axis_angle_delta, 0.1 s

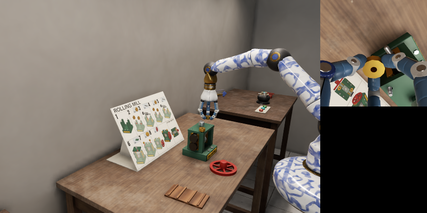R 612 -167 963, 0 0 -100, -41 91 0, 23, tips 0 -19 147, 17 10 147, -16 10 146. Base. Camera 100 1064 1402, 53 -80 -28, -83 -56 1

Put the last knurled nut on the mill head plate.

position: 0.5 2.5 2.6; rotation: 0.00 0.00 1.00 26.1; gripper: 0.8; thumb: 0.0 1.3 -0.6; index: -1.5 -1.1 -0.9; middle: 1.4 -0.9 -0.8
base: 0.0 0.0 0.0
